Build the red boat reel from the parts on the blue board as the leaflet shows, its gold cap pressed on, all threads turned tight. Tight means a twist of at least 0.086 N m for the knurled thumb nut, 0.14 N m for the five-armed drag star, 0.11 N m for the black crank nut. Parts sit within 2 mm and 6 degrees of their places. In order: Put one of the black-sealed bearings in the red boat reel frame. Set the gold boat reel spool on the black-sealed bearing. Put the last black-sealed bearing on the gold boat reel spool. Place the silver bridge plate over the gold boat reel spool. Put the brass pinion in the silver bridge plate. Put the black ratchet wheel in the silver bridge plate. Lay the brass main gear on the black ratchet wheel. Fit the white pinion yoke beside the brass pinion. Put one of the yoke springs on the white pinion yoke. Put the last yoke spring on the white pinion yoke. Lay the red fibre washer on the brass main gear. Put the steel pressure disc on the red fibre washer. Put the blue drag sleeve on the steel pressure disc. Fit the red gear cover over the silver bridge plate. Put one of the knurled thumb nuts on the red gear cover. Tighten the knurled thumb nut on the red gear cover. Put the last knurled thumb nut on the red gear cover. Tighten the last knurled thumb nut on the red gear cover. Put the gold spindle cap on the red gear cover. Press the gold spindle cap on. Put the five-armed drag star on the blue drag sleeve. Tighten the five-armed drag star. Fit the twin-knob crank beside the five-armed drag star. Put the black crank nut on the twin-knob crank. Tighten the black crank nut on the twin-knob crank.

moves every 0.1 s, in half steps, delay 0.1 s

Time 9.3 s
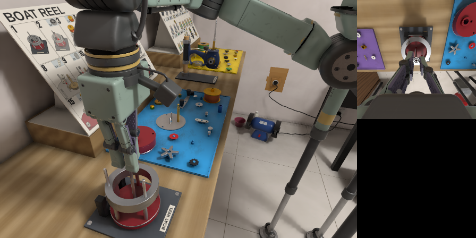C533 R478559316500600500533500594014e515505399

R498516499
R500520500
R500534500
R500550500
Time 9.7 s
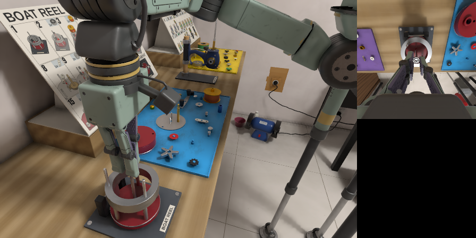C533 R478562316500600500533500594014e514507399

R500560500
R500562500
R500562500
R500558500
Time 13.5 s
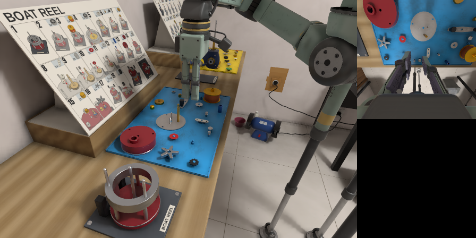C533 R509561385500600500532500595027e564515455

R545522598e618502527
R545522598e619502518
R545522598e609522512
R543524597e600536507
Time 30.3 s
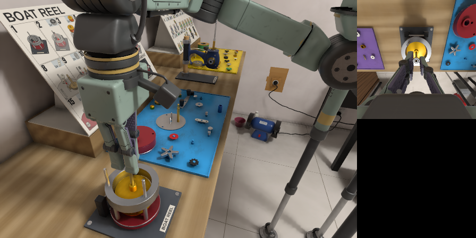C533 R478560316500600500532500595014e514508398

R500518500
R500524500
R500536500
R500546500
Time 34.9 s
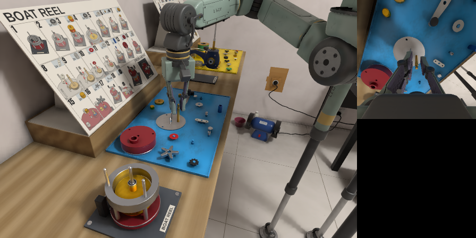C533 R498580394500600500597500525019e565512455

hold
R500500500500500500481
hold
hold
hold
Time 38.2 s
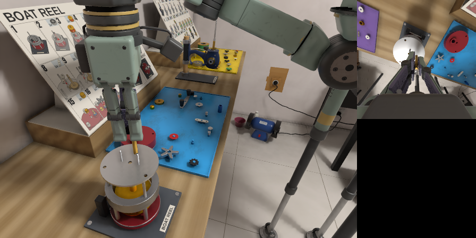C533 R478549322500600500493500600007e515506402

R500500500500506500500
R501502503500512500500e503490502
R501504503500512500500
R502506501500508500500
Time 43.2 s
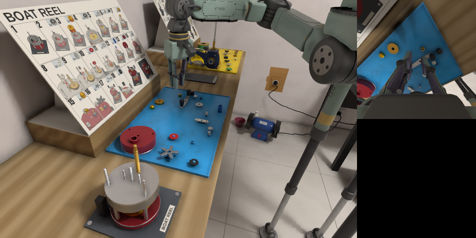C533 R499577434500600500585500553022e584522462

R504518525
R500506507502502501500
hold
hold
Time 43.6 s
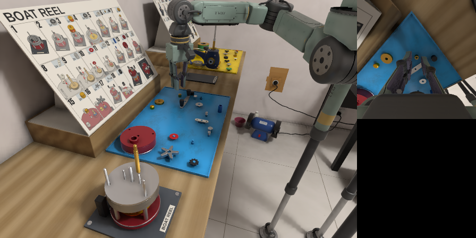C533 R499580439500600500587500549022e587524463

R500520500
R500538500
R500540500
R500530500
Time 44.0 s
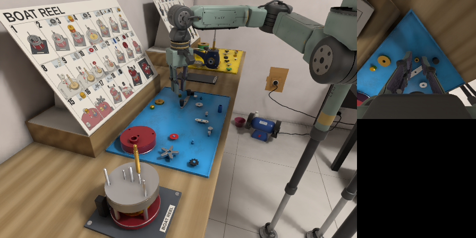C533 R499586439500600500587500549022e587527463

R500518500
hold
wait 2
R502500501500500500478
hold
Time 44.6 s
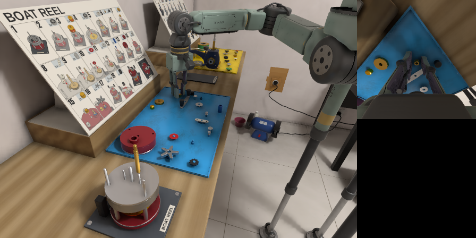C533 R499589439500600500587500549022e587528463

R500500500
hold
hold
hold
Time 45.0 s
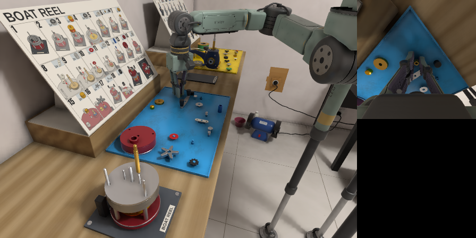C533 R500589439500600500587500549011e587528463

hold
hold
hold
hold
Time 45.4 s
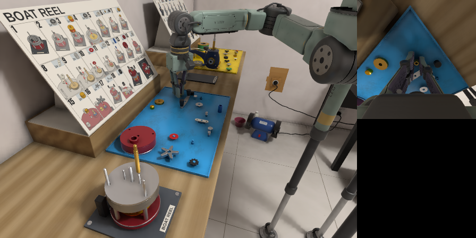C533 R500589439500600500587500549011e587528463

R500472500
R499442497
R498422487500502500500
R496414472
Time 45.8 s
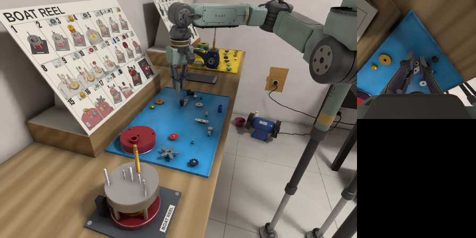C533 R499581438500600500587500549011e587525463

R489422447500504500500
R486434425498508499500
R483456407498510499500
R481470394500510500500
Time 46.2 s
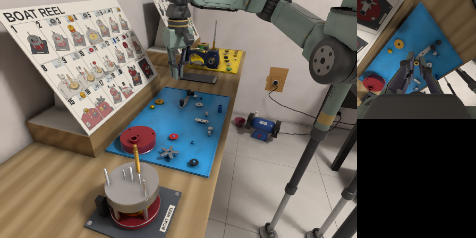C533 R497565425500600500589500545011e581516461

R481478394500510500500
R481480394498510499500
R481480394498510499500
R482480392499510502500
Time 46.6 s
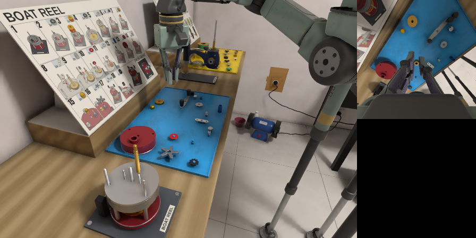C533 R493560402501600500593499538011e568509455

R481480394499512502500
R480478391497512501500
R479480393498510499500e421498449
R480480391500510500500e418502443
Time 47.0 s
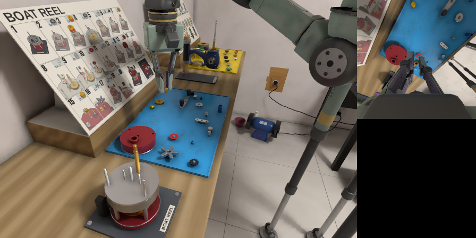C533 R489555378500600500596500530011e553503446

R480480396499510502500
R480478391499510502500
R481480394499510502500e434494427
R479480393500512500500e431508423
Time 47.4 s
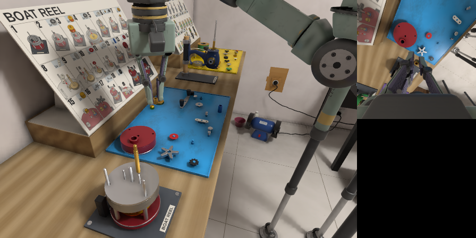C533 R484551355500600500597500522011e536501432

R479480393500512500500e440502416
R481482394499510502500
R482494392499510502500
R482510399499510502500
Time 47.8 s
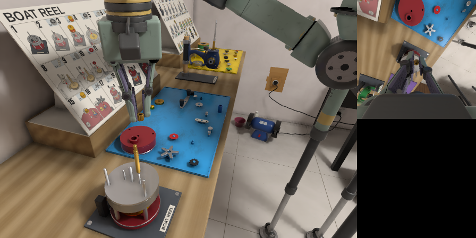C533 R480547332500600501599500514011e523501413

R487528427499506502500
R492534458499504502500
R495524481
hold
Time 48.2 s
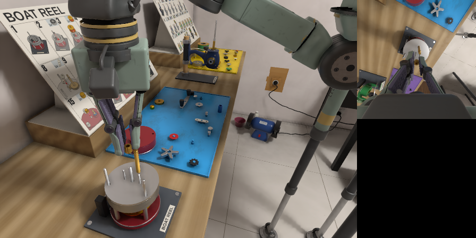C533 R478552318500600501600500509011e516502399

hold
hold
hold
R500510500
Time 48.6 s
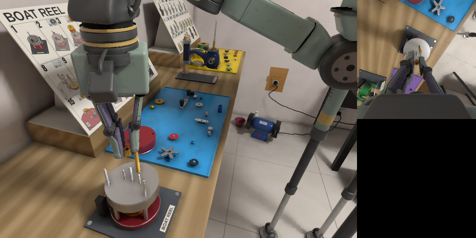C533 R477553318500600500600500509011e516502399

R500520500
R499530502
R499534502
R502528501
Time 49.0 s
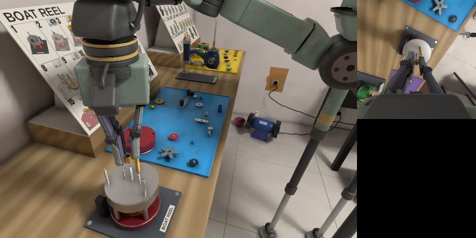C533 R477557318500600500600500509011e515504399

R500522500
R500530500
R500540500
R500536500
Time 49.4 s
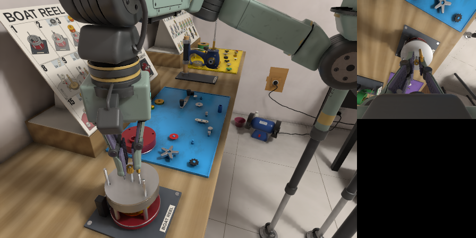C533 R478564318500600500600500509011e515507400

R500526500
hold
R500504500
hold
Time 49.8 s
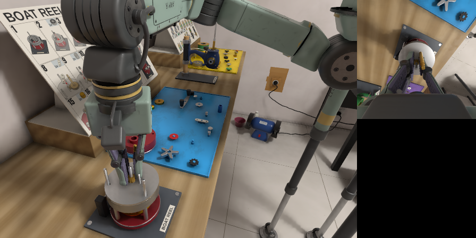C533 R477569318500600500600500509011e514509400

hold
R500500500500500500510
R500500500500500500504
hold
hold
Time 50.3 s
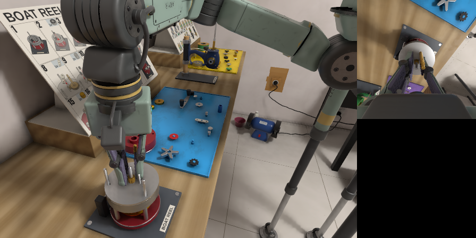C533 R477569318500600500600500509015e514509400

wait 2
R500472500
R500442500
R502420501
R503412502500502500500
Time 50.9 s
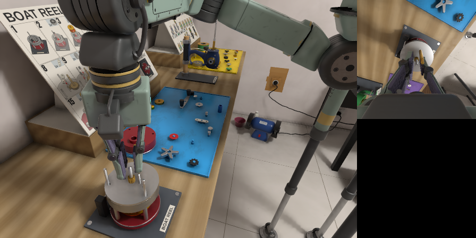C533 R477563318500600500600500509015e515507400

R515420514500508500500
R531440527500514500500
R547494543500522500500e514510552
R554548550501528498520e511538569
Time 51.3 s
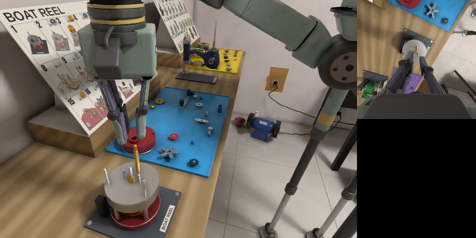C533 R482545322499600500600501502015e519500405

R553578552499528497500
R554582550498528499500
R556586551500528500500
R552586549501526498500
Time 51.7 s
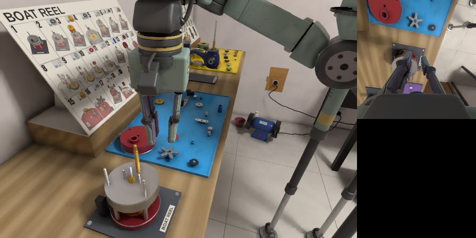C533 R494562333499600500598501480031e524507420

R551584548501524498500
R550580545499524497500
R541564538498520499500
R529546526500514500500
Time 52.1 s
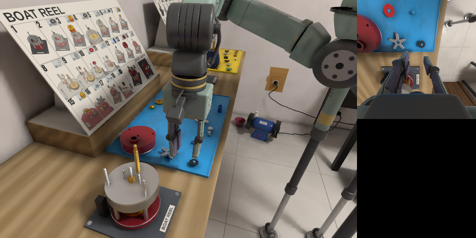C533 R504578342500600500594500465035e529511429

R515524514500508500500
hold
R499500502
hold
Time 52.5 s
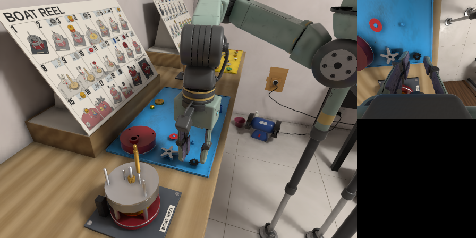C533 R508584346500600500591500458035e532513433

hold
hold
R502508501
R504518500
R504522500
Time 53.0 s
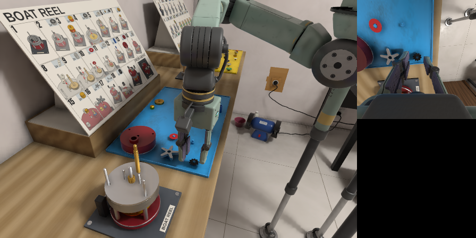C533 R508586346500600500591500458035e531513433

R502520501
hold
hold
hold
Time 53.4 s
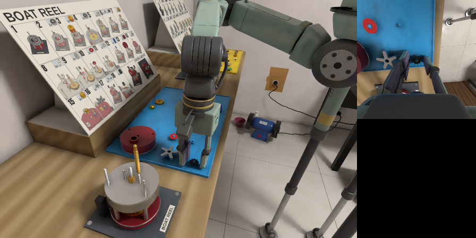C533 R508588346500600500591500458035e531515433

R500500500501500498465
hold
hold
hold
hold
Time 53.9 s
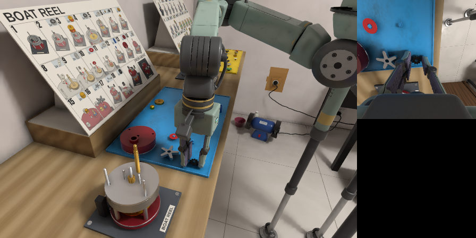C533 R508588346501600500591500458022e531515433

hold
hold
hold
hold
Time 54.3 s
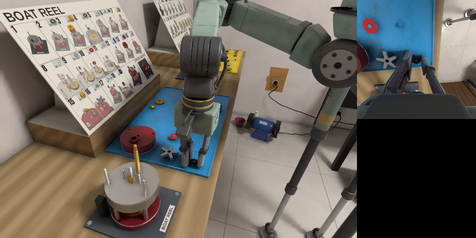C533 R508588346500600500591500458021e531515433

hold
R499478497
R498452496500502500500
R489432491500504500500
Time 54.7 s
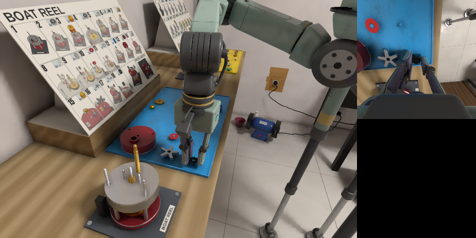C533 R508585346500600500591500458021e531514432

R480424483500506500500
R468420472500508500500
R458424464502510501500e477474459
R451426457500512500500e462500450
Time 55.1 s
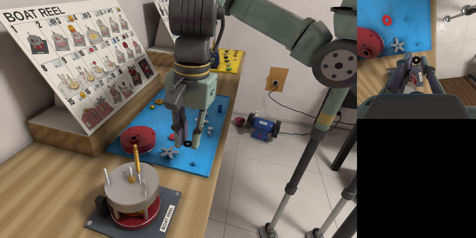C533 R503568341500600500589500454021e531506429

R447432455500514500500e461502447
R446434454500514500500
R445436452501514503500
R443458451501516503500
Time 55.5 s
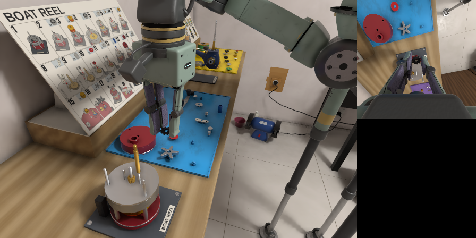C533 R491553332501600500583499445021e523504417

R440482451499516502500
R453508461499512502500
R470524476499508502500
R487520490
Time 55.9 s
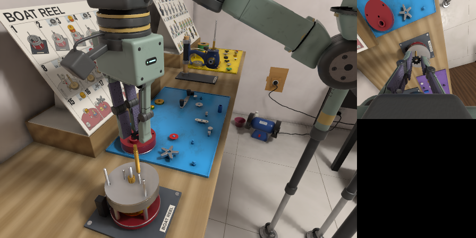C533 R481551322500600500578500437021e518502404

hold
R500502500500500500500
hold
hold
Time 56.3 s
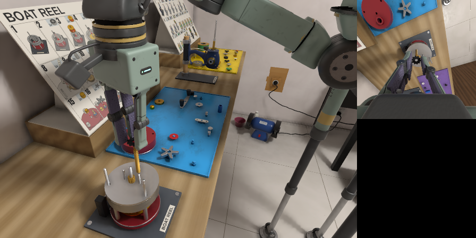C533 R480552322500600500577500436021e517503403

R502506501
R502510501
R500516500
R500518500
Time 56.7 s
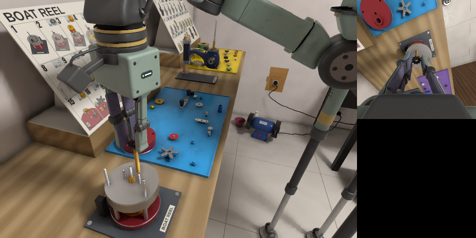C533 R480555322500600500577500436021e517504403

R500518500
R500516500
hold
hold
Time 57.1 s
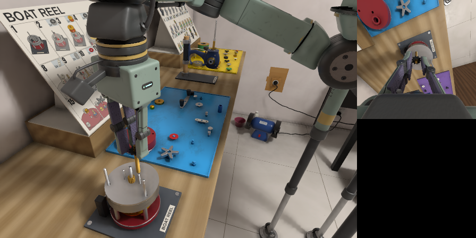C533 R480558322500600500577500436021e517505404

R500500500
hold
R500504500
R500518500
R500534500
R500544500
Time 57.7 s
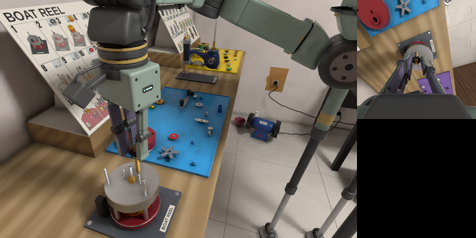C533 R480560322500600500577500436021e516507404

R500546500
R500536500
R500522500
R499510502
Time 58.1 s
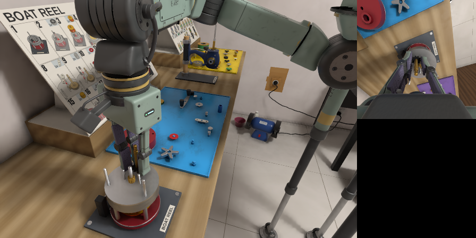C533 R480568322500600500577500436021e515510405

hold
R500500500
hold
R501500498500500500510
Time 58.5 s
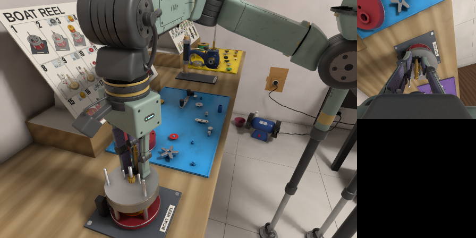C533 R480570322500600500577500436021e515510405

R500500500500500500505
hold
hold
hold
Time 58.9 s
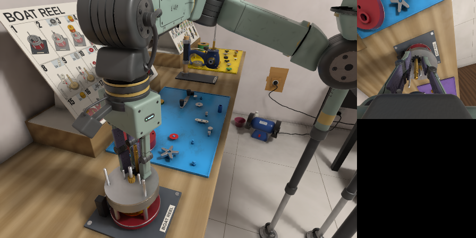C533 R480570322500600500577500436026e515510405

hold
R500474500
R500444500
R500424500
R501416503500498500500
